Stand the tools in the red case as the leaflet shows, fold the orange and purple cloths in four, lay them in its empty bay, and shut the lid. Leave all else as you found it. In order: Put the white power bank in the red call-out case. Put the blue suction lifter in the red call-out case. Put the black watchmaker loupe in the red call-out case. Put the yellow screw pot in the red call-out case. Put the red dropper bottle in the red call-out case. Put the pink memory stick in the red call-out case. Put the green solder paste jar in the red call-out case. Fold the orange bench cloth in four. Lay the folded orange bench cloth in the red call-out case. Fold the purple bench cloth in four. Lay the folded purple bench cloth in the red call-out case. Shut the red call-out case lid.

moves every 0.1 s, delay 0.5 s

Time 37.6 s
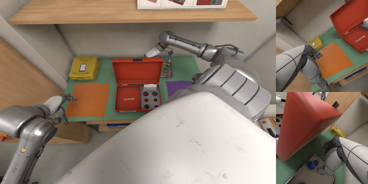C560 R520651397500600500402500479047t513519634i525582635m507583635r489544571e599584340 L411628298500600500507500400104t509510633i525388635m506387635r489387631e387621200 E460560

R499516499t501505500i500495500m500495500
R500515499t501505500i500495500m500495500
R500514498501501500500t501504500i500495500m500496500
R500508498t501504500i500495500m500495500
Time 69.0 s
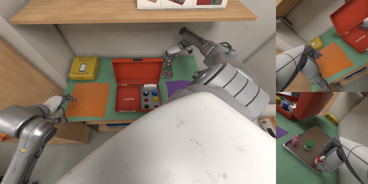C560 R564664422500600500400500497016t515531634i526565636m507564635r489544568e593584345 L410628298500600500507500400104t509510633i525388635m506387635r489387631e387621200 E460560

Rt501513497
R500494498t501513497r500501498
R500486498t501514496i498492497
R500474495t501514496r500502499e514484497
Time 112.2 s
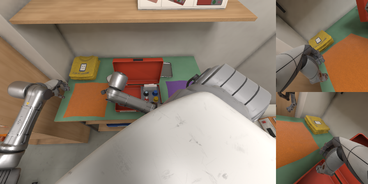C560 R454650345498600501456498590040t514523634i526579636m507579635r489544571e540639299 L378650337500600498498498400040t514477634i526421635m507421635r489457571e382611226 E460560

R482509493500513500500 L501505500
R489511495500509500500 L501504500
R495507498500504500500 L501502499
R499502499500501500500
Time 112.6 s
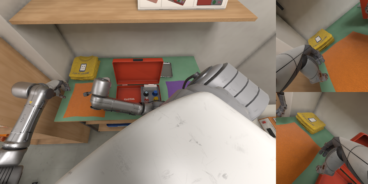C560 R442652340500600500483500599040t514523634i526579636m507579635r489544571e523638297 L376654338500600498498498400040t514477634i526421635m507421635r489457571e384612227 E460560

hold
R502499500
L501499500
hold
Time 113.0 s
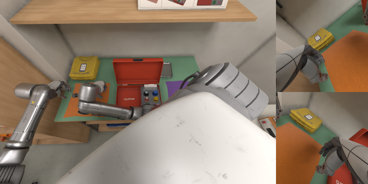C560 R435656338500600500501500600040t514523634i526579636m507579635r489544571e515637293 L376657339500600499498499400040t514477634i526421635m507421635r489457571e384612227 E460560

R502500500
hold
R502499500
hold
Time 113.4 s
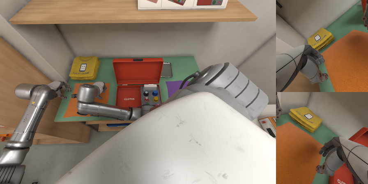C560 R435657338500600500501500600040t514523634i526579636m507579635r489544571e515637293 L376657339500600499498499400040t514477634i526421635m507421635r489457571e384612227 E460560

hold
R502511502500499500500 L504510499500498500500
R502522504500497500500 L506522498501496500500
R502525504e510502504 L506526498501496500500
R502523502499498501500 L505523499
R502521501 L504520499
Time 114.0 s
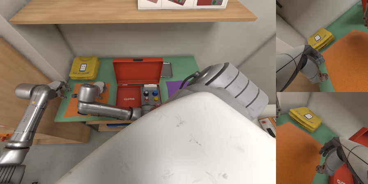C560 R435657338500600500501500600040t514523634i526579636m507579635r489544571e515637293 L376657339500600499498499400040t514477634i526421635m507421635r489457571e384612227 E460560

R501516500 L502516500
R501508499 L501508500
R501502499 L501502499
hold
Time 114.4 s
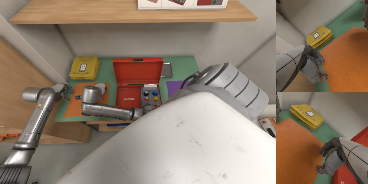C560 R436666340500600499498501600040t514523634i526579636m507579635r489544571e519638294 L378666338501600499503499400040t514477634i526421635m507421635r489457571e389617227 E460560

hold
Rm499499500
R501501500 L501501500
R501504500 L501503500
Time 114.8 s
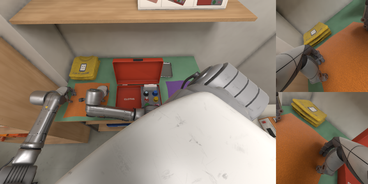C560 R436672340500600499497501600040t514523634i526579636m507579635r489544571e521639293 L378672338500600499503499400040t514477634i526421635m507421635r489457571e391618227 E460560

R501505499 L501504499
R501506499 L501505499
hold
R501506500499500499500 L501506499i500501501
Lm500500501
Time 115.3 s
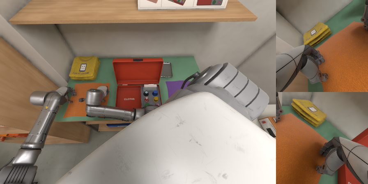C560 R436672340500600499497501600039t514523634i525578635m507578635r489544571e521639293 L378672338500600500503500400040t514477634i526421635m507421635r489457571e391618227 E460560

Rm500501500
L501506499499499500500
hold
Ri501501500m500501501
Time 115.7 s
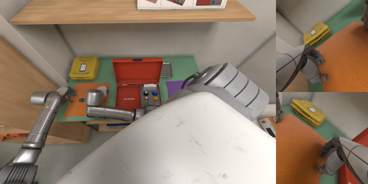C560 R435672341499600500497500600039t514523634i525578635m506578635r489544571e520639294 L377672339500600500503500400040t514477634i525421635m507421635r489457571e390618228 E460560

Rt500502500i501499500m500500501 Lt500498500i500503500m500501501
R501505499t501505500i500496500m500496500 L500505498t501495500i500507500m500505500
hold
Rm500496500 Lt501495500i500507499m500505500
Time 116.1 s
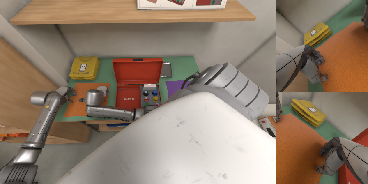C560 R435672341500600500497500600040t514522634i525578635m507578635r489544571e520639294 L377672339500600500504500400039t514478634i525422636m507422635r489457571e390618228 E460560

Rt501504500i500496500m500496500 L501504498t501495500i500507499m500505500
R502504499t501504500m500496500 Lt501495500i500506500m500505500
Ri500496500m500496500 Lt501495500i500505500m500505500
Rt501504500i500496500m500496500 Lt501494500i500505500m500505500
R501505500t501504500m500496500 Lt501494500i500506500m500505500
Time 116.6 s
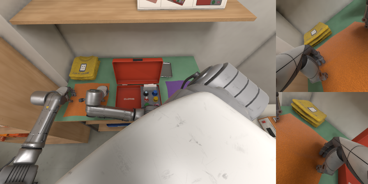C560 R435672341500600500497500600034t514525634i525576635m507575635r489544571e520639294 L377672339500600500504500400031t514474634i526428636m507427635r489457571e390618228 E460560

Rt501505500i500496500m500496500 Lt501494500i500505500m500505500
Rt501505500i500496500m500496500 L501504499t501493500i500506500m500505500
Rt501505500m500496500 Lt501493500i500506500m500505500
Rt501506500i500497501m500496501 Lt501492499i500506499m500505500
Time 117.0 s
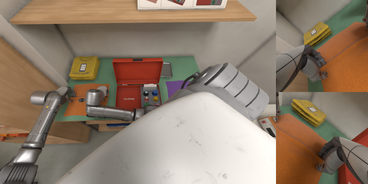C560 R435672340500600499497501600027t515528634i525572635m507570635r489544571e520639293 L378672339500600500504500400020t515471635i526435635m507433635r489457571e390618228 E460560

Rt500501500i500497501m500496501 Lt500498499i500506499m500505500
Ri500496500m500495500 L501504500i500505499m500505500
Ri500495500m500495500 Li500504499m500505500
Ri501495500m500495500 Lm500505501
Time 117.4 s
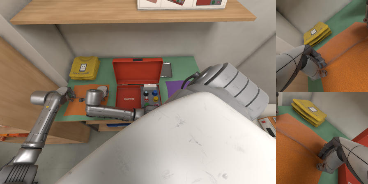C560 R435672341500600499497501600020t515530635i525567635m507565635r489544571e520639294 L377672339500600499504499400009t516466635i526441636m507440635r489457571e390618228 E460560

Ri500495500m500495500 Lt501492498i499501500m500501499r500500499
Ri500495500m500495500 L501504499t502485496i498504499m499503497r500500497
Ri500496500m500495500 Lt502480494i497507498m499505496r500500497
Ri500496500m500496500 Lt502482494r500500497
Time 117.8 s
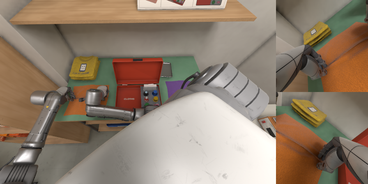C560 R435672341500600499497501600013t515531634i525562635m507560635r489544571e520639294 L377672339500600499504499400002t516465634i526448635m507446635r489457571e390618228 E460560

Ri500496499 L501504499t502482494r500500497
Rt501509498i500498499m499497498 Lt502482494r500500497
Rt502516496i499496498m499495497r500500497 Lt502482494r500500497
Rt502520495i498495498m499493496 Lt502482494r500499497
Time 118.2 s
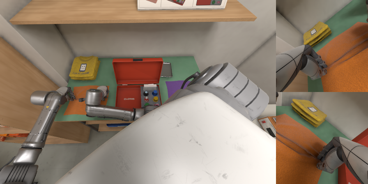C560 R435672341500600499497501600007t515531634i525555635m507554635r489544571e520639294 L378672339500600499504499400000t517462634i525448635m506448634r489457569e390618228 E460560

Rt501516495r500500497 Lt502483494i498508497r500499497
Rt501515495i498495498m499494497r500500497 Lt502483494r500499497
Rt501516495i499494498m499493497r500500497 Lt502483494r500499498
Rt501516495r500500497 Lt502482494m499507497r500499498
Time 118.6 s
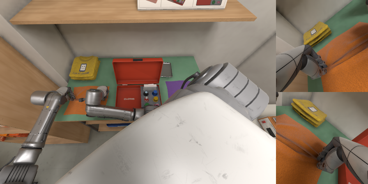C560 R435672340500600499497501600000t516536633i525551634m506550634r489544571e520639294 L378672339500600499504499400000t517461634i525448635m506448634r489457565e390618228 E460560

R502504500t501516495r500501497 Lt502482494r500499499
R502500500t501516495r500501497 L501501499t502482494i497508497r500499499
R502493500t501517495i498494498m500493497r500501497 L501494499t502482494
R501486500t501516495i497493497 L501486499t502482494
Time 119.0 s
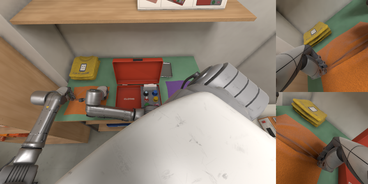C560 R435672340500600499497501600000t516537633i524551634m506550634r489544566e520639294 L378672339500600499504499400000t517461634i526448635m506448634r489455562e390618228 E460560

R501482499t501516495r500501498 L501482499t502482494
R502485499t502517494i498493497 L501485499t502482494m500507496
Rt502517494r500502499 L502492500t502482494
R501498500t502517494 L501497500t502482494
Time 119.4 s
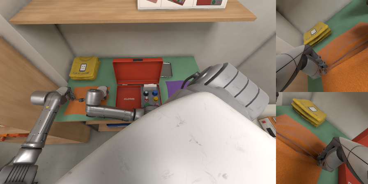C560 R436671340500600499497501600000t517538634i526551635m506550634r489545562e520639293 L378671338500600499504499400000t517461634i526448635m506448635r489454560e391618227 E460560

Rt502518494 Lt502482494
Rt502518494 Lt502482494
Rt502518494 Lt502482494
Rt502518494 Lt502482494
